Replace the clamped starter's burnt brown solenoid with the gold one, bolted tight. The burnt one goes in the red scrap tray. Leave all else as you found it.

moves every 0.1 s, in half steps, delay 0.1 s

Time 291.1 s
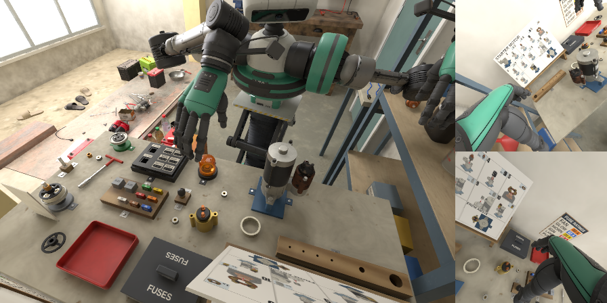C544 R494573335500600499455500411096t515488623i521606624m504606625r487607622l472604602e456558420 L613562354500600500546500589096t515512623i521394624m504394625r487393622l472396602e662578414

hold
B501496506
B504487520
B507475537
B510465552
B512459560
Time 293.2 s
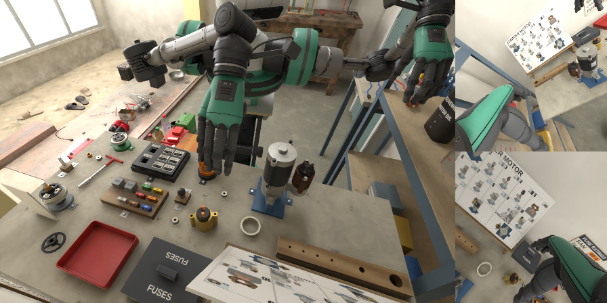C544 R504572328501600500481500402096t515488623i521606624m504606625r487607622l472604602e445556400 L614562378500600500520500598096t515512623i521394624m504394625r487393622l472396602e645578448

R500458503e500438517 L500462503e499482476
R500450503498500501500e502434519 L500452503e500470477
R501444502e504432519 L500444503e499460478
R500450500e505438516 L500450500500500500500e499462486
R500454500e505442514 L499454498e500460493
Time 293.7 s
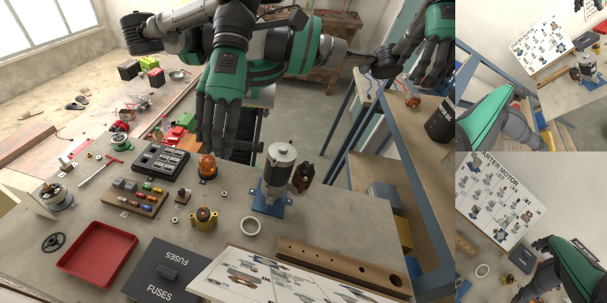C544 R505559329500600499481499402096t515488623i521606624m504606625r487607622l472604602e446539404 L614549379500600499520501598096t515512623i521394624m504394625r487393622l472396602e645569442

R499460498e502446513 L499460498e499460498
R500460500e504448512 L500460500e499460498
R500458500e504448512 L500456500e499460496
R500460500e504450509 L499458498e498460494
R499460498e504448509 L499458498e498462491
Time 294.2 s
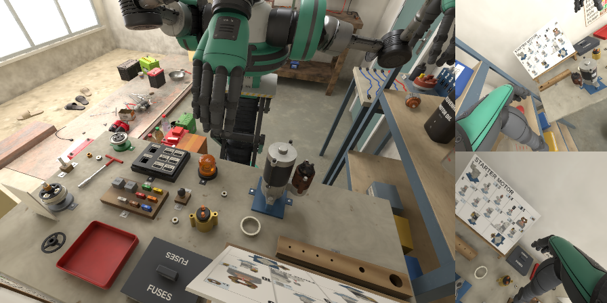C544 R504547329500600499481499402096t515488623i521606624m504606625r487607622l472604602e447524407 L614537378500600500520500598096t515512623i521394624m504394625r487393622l472396602e645558441

R499464498502500499500e504450509 L499462498e497466490
R499472498e502458506 L499472498e496476491
Re498472504 L499486498e494492492
Le496500495
L500502500
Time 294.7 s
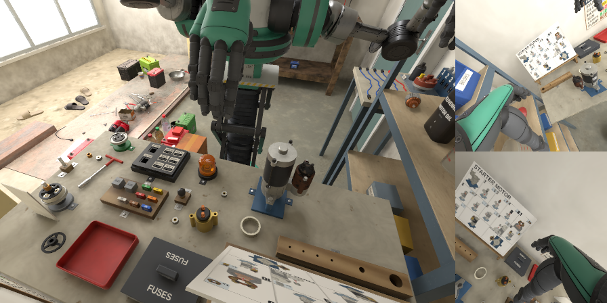C544 R504542328501600500481500402096t515488623i521606624m504606625r487607622l472604602e447515409 L614531378500600500520500598096t515512623i521394624m504394625r487393622l472396602e644554439

hold
hold
R500496500
Rm500497500
Ri498500500m500480498r500487501l500497502
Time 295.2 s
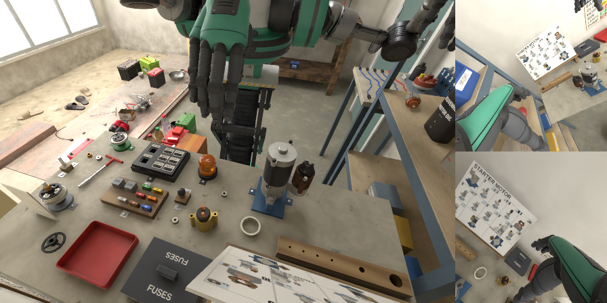C544 R504542328501600500481500402096t515488623i521606624m504606625r487607622l472604602e447515409 L614531378500600500520500598096t515512623i521394624m504394625r487393622l472396602e644554439

Ri496500500m501453483r500460494l502476507
Ri495500500m502444459r502439468l506444494
Rm502461454r503449451l507439465
Ri498500500m501485467r502476453l504462454
Rr501496474l501491465
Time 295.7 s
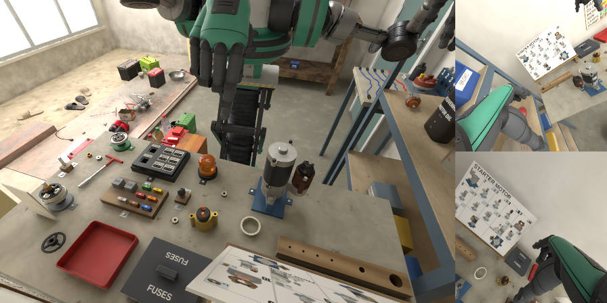C544 R504542328501600500481500402071t515488623i516604624m506544578r490540576l479537575e447515409 L614531378500600500520501598096t515512623i521394624m504394625r487393622l472396602e644554439

Rl500500488
Rr500500498l500501496
R500500500l501500498
R503502500500500497500
R505506504504498492500
R508508507505496486500l500501499e487502502
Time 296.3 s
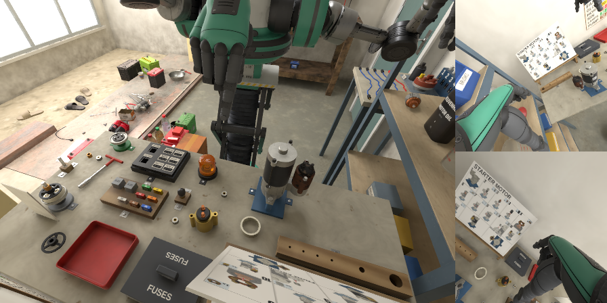C544 R505542328502600500481501402072t515488623i515605624m506544574r490540566l479538561e447516409 L614531378500600499520501598096t515512623i521394624m504394625r487393622l472396602e644554439

R509512508507496482500e482498506
R513512510510496477500e482500506
R518514514511496472500e478510504
R519514516513496468500e474514505
R522512519515496461500e471516505
